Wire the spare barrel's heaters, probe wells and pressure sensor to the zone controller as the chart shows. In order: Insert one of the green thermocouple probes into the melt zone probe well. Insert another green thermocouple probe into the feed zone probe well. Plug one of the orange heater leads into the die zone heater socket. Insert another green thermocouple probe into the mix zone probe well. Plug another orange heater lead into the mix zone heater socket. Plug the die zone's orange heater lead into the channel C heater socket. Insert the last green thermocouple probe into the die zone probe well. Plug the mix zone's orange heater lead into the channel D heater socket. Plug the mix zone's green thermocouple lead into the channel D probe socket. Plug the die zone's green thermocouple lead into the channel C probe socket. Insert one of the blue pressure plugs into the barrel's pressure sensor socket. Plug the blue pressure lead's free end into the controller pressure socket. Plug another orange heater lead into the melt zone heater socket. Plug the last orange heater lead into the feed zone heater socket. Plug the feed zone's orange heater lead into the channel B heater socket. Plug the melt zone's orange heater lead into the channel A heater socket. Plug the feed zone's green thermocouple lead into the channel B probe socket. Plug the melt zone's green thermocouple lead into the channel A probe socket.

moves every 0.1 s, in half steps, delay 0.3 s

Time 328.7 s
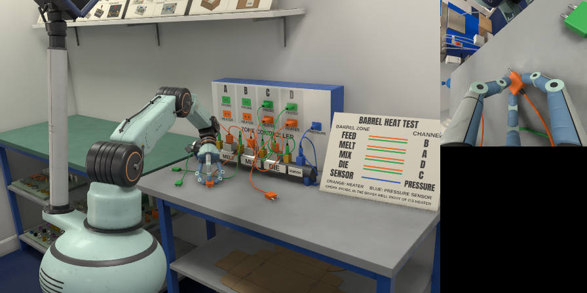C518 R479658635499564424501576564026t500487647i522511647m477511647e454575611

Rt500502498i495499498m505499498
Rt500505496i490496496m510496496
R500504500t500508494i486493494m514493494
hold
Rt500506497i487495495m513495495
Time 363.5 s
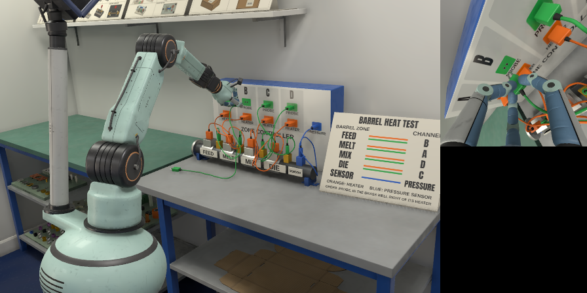C518 R511599701553557563466582454010t500498643i518507645m484507645e449530585

hold
R503500503502500501500t500506497i471492482
R506498505m528492482
R511496509500502503500t500505497
R512496510500502503500
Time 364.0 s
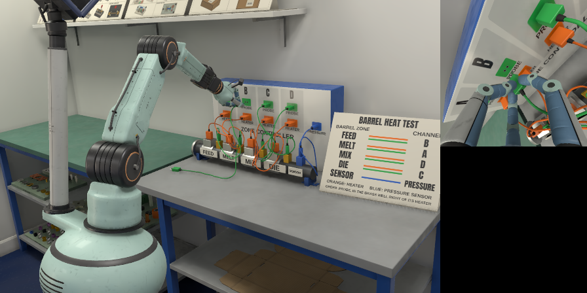C518 R512599701553556563466582455010t500498644i518508645m484507646e449531586

R512498510
R512498510
R508498509
R505500507t500504498
R505500504500502500500
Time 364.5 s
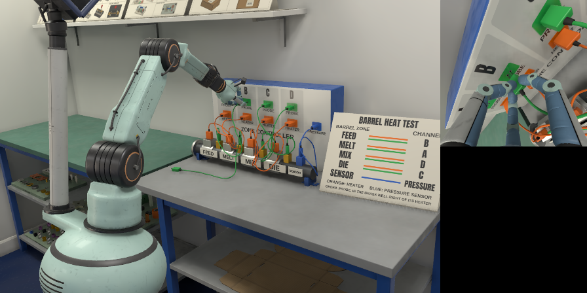C518 R515598704553557563464582456010t500497644i518508645m484507645e451533588

hold
hold
R508502506
R512504513
R517504517m529493482
